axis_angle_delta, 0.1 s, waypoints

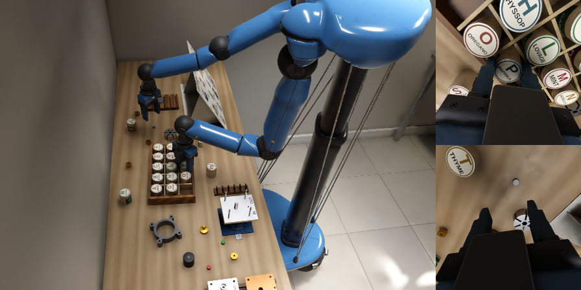R 653 -6 947, 0 0 -100, -45 -89 0, 59. L 427 212 901, 0 0 -100, 90 -44 0, 42. Base. Camera 120 1154 2017, 13 -69 -71, -97 -23 5

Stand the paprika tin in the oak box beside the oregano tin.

right position: 0.0 0.0 0.0; rotation: 0.34 0.21 0.92 0.9
left position: 0.0 0.0 0.1; rotation: -0.60 -0.24 0.76 0.2; gripper: 5.9
